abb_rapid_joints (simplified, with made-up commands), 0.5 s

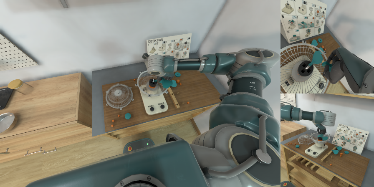R joints 83 56 -99 122 52 -106 135, 458 -251 233, 0 0 -100, 36 -93 0, 1, tips 17 35 106, 18 57 108, 7 45 63, -10 43 56, -22 42 51. Torso joints 842. Base. Head -14 60. Camera 118 -20 726, 48 -11 -87, -23 -97 0
MoveAbsJ [82.5,56.3,-99.1,122.0,52.0,-106.2,134.5], v10, fine, tool0;
g_MoveTo 1.5;
Set_thumb [17.5,34.8,105.6];
Set_index [18.4,57.2,107.6];
Set_middle [6.6,45.3,62.5];
Set_ring [-10.1,43.1,55.9];
Set_little [-22.0,41.7,50.8];
Set_torso [842.1];
Set_base [0.0,0.0,0.0];
Set_head [-13.5,60.3];

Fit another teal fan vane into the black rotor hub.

MoveAbsJ [84.8,44.8,-101.6,112.2,65.9,-111.6,155.9], v100, fine, tool0;
g_MoveTo 0.3;
Set_thumb [17.9,41.7,102.5];
Set_index [20.2,50.7,103.8];
Set_middle [6.6,44.5,63.0];
Set_ring [-10.2,43.3,55.8];
Set_little [-21.3,40.9,51.4];
Set_base [0.0,-0.1,0.0];
